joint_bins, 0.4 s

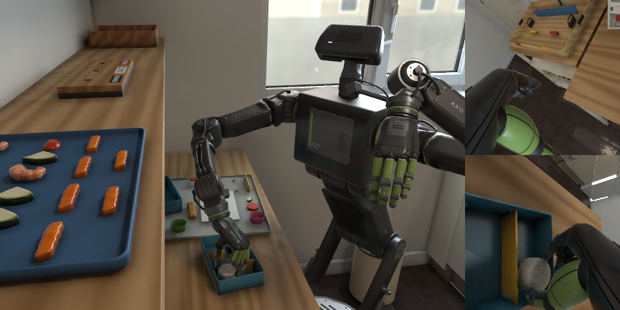R joints 80 18 -93 76 103 -54 -76, 524 30 52, 37 4 -93, -47 87 -15, 26, tips 15 18 124, 15 74 125, 6 44 69, -10 41 61, -22 40 55. L joints 110 70 -63 122 83 -116 68, 377 335 374, -1 1 -100, -90 -43 0, 96, tips 15 12 123, 21 -106 124, 4 -106 125, -13 -107 122, -28 -104 102. Torso joints 454. Base. Camera 1046 678 740, -59 -71 -40, -77 64 0

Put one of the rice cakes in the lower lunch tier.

121 127 127 124 125 132 124 29 128 128 128 128 128 128 128 128 128 128 128 128 128 128 128 128 128 128 128 128 128 128 255 128 128 128 128 128 128 128 128 128 128 128 128 128 128 128 128 128 128 128
